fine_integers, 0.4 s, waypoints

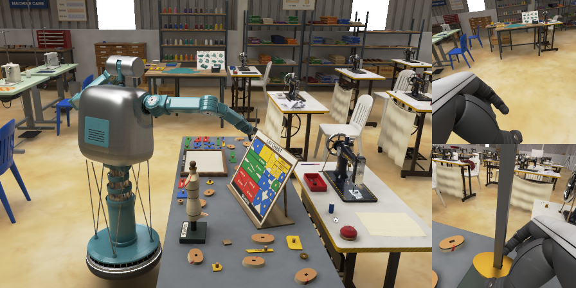R 543 -645 92, 52 26 -81, 48 -88 2, 25, tips 16 18 125, 15 73 125, 6 45 63. L 539 371 283, 45 -34 -82, -64 -76 -3, 18, tips 15 -24 124, 15 -70 125, 7 -43 74. Base. Camera -1559 -1513 854, 83 45 -33, 48 -88 1
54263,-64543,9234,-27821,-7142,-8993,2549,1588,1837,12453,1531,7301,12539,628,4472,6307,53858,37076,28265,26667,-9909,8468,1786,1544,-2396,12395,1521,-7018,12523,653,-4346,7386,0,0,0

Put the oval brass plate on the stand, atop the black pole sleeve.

54300,-64561,9327,-27849,-7133,-8986,3027,1580,1410,12457,1517,7466,12560,628,4474,6298,53837,37101,28258,26663,-9907,8471,1785,1540,-2397,12391,1506,-7008,12522,650,-4356,7406,-14,-9,-1
